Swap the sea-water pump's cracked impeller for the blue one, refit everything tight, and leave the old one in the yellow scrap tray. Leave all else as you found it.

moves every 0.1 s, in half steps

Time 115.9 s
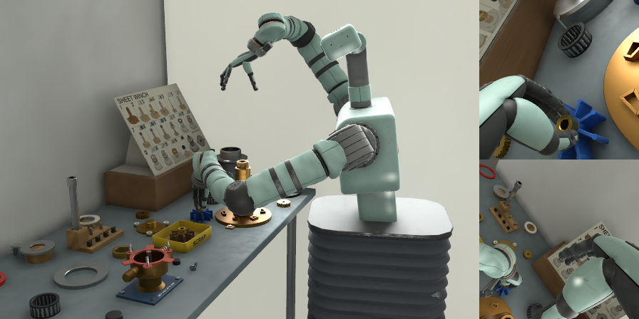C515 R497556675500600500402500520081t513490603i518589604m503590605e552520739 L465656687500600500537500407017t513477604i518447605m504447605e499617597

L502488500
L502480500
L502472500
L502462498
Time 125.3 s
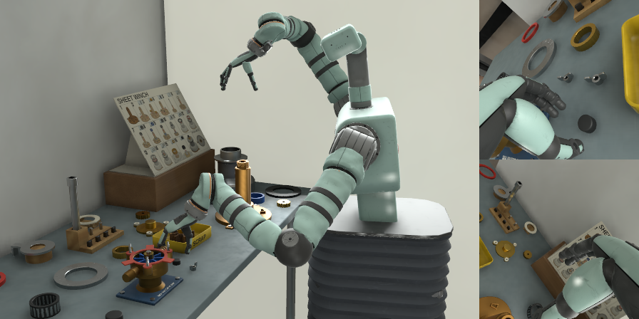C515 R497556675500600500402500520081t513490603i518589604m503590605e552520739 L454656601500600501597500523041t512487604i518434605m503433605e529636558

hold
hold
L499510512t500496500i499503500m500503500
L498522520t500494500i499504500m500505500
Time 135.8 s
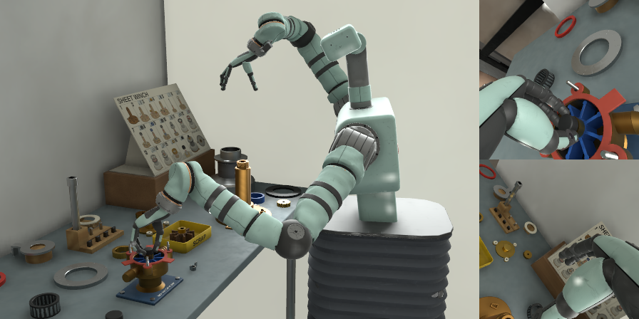C515 R497556675500600500402500520081t513490603i518589604m503590605e552520739 L441639568500600500597500523018t512477604i517445605m503448605e527626550

Lt500502500i500498500m500498500
L502494502t500502500i500498500m500498500
L502490502t500503500i500497500m500497500
L502478500t500508500i500492500m500490500e491496505
L502462500t501513500i500487500m500485500
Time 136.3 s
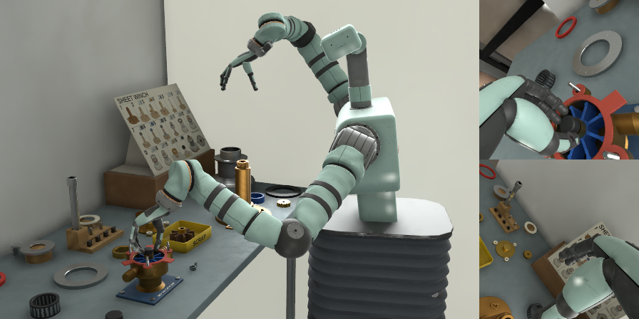C515 R497556675500600500402500520081t513490603i518589604m503590605e552520739 L441637568500600500597500524026t512480604i518440605m503443605e526625550

L500462522t501513500i500488500m500485500
L495476554
L490488583
L488492599
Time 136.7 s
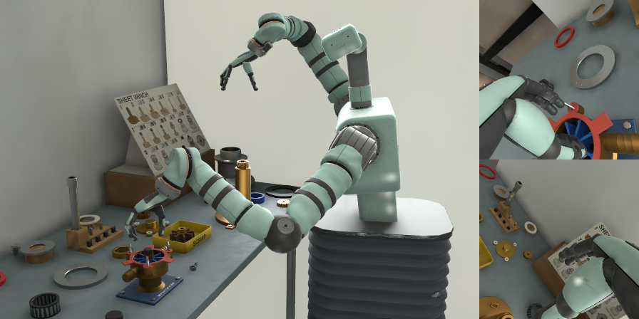C515 R497556675500600500402500520081t513490603i518589604m503590605e552520739 L439632578500600500597500524051t513492604i518429605m503429605e520624555

L486500603
L486512603
L488522603
L488524601
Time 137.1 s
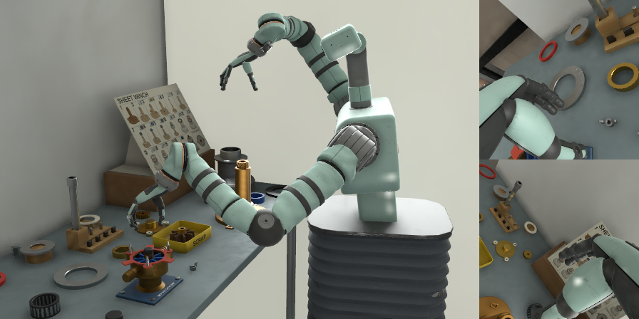C515 R497556675500600500402500520081t513490603i518589604m503590605e552520738 L436635601500600499597500524052t513493604i518429605m503428605e512625568

L488526601
L488526601
L488526601
L488526601
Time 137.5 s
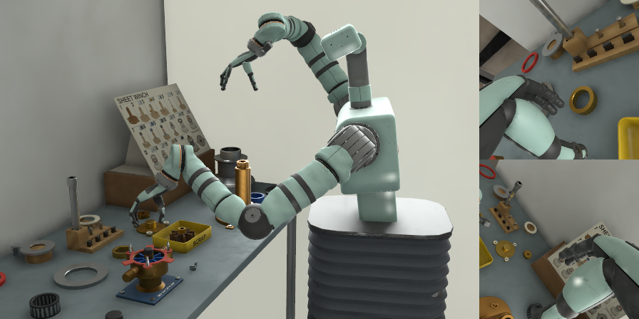C515 R497556675500600500402500520081t513490603i518589604m503590605e552520738 L432642623500600500597500524052t513493604i518429605m503428605e507627583

L486526599
L486526599
L488526599
L488526599
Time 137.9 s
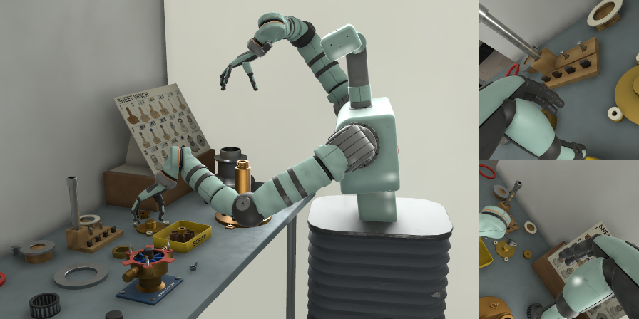C515 R497556675500600500402500520081t513490603i518589604m503590605e552520738 L429649645500600499597500524052t513493604i518429605m503428605e503625600

L489526593
L490522583
L492514558
L498504524
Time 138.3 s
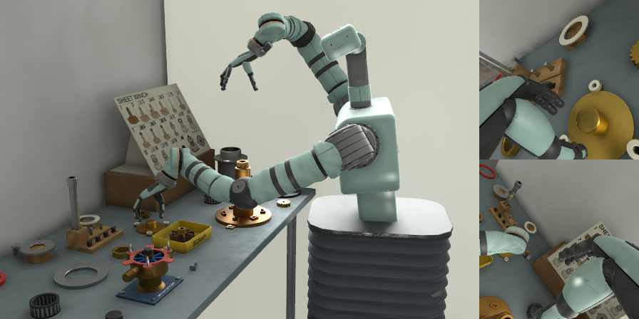C515 R497556675500600500402500520081t513490603i518589604m503590605e552520738 L426654663500600499597500524052t513493604i518429605m503428605e502619615

hold
hold
hold
hold
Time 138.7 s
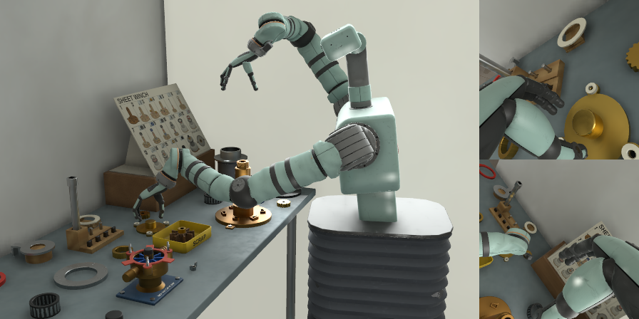C515 R497556675500600500402500520081t513490603i518589604m503590605e552520739 L426654663500600500597500523052t513493604i518429605m503428605e502619616

hold
L502498498
hold
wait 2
L501510512t500494500i500505500m500505500
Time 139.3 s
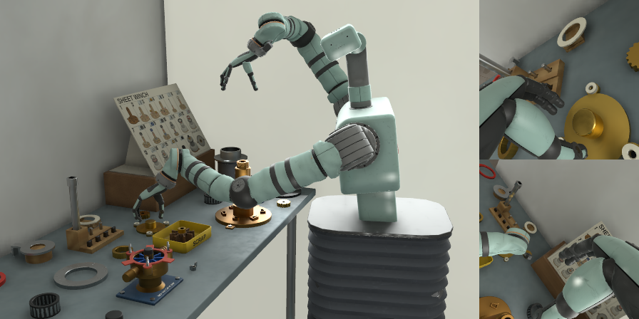C515 R497556675500600500402500520081t513490603i518589604m503590605e552520739 L426655664500600500597500524052t513493604i518429605m503428605e502619616

L500524522
L500524516i500505500m500505500
L502520504t500496500i500505500m500505500
L504514500t500496500i500505500m500505500
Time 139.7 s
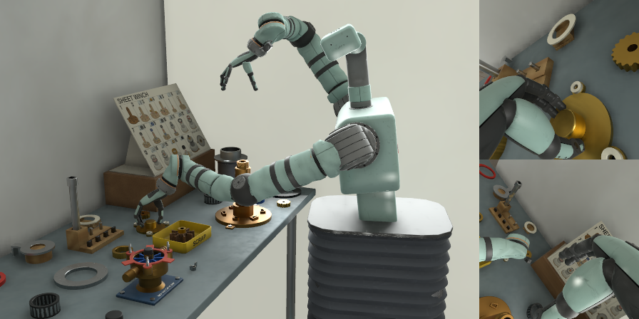C515 R497556675500600500402500520081t513490603i518589604m503590605e552520739 L426661667500600500597500524039t513487604i518436605m503435605e502619619

L504506498t500496500i500505500m500505500
L502500498t500496500i500505500m500505500
Lt500496500i500505500m500505500
Lt500496500i500499500m500505500
Lt500501500i500499500m500506500
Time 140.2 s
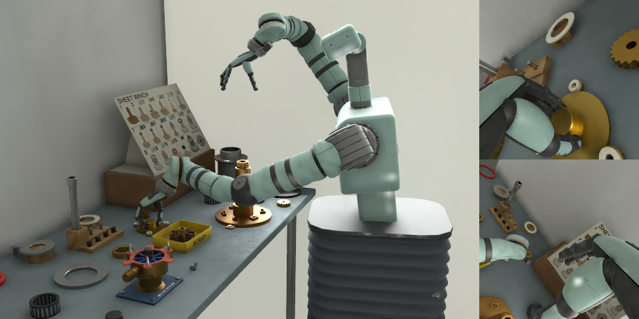C515 R497556675500600500402500520081t513490603i518589604m503590605e552520739 L425661667500600500597500523030t513483605i518439606m503442606e503619619

Lt500496499i500505499m500502499
Lt501487497i500511498m501504498
Lt501486497
Lt501484496i499510497m501504498
L504488500t501483496i499511497m500505498
L504480500
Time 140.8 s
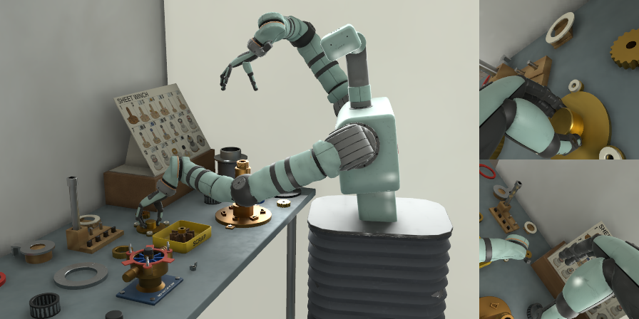C515 R497556675500600500402500520081t513490603i518589604m503590605e552520739 L426661667500600500597500523027t513481604i518441605m504443605e503619619

L502470498t501482495i499512497m500506498
L502458498t501480495i499513497
L504436496t502478494i499515496m501507498e488478495
L507422487t502478493e485478486
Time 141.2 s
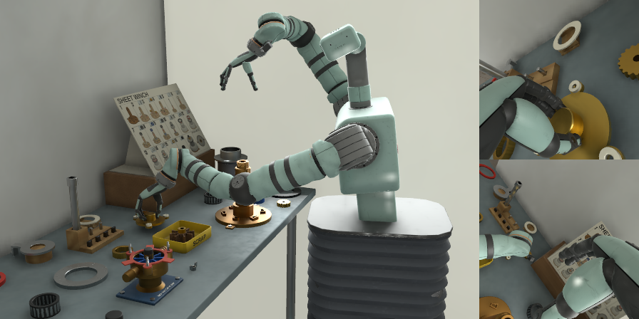C515 R497556675500600500402500520081t513490603i518589604m503590605e552520739 L425653666500600500597500523026t513481604i517441605m503443605e501617618

L511428453500498500500
L514444421m500508497
L516458401
L518466395
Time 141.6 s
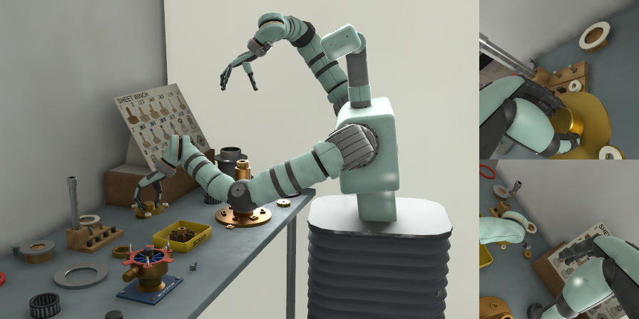C515 R497556675500600500402500520081t513490603i518589604m503590605e552520739 L428641652499600500597500524026t513480604i517441605m503443605e501620606

L520470395
L520470395e511516427
L518470395498498498500e513508427
L518470397e515506431
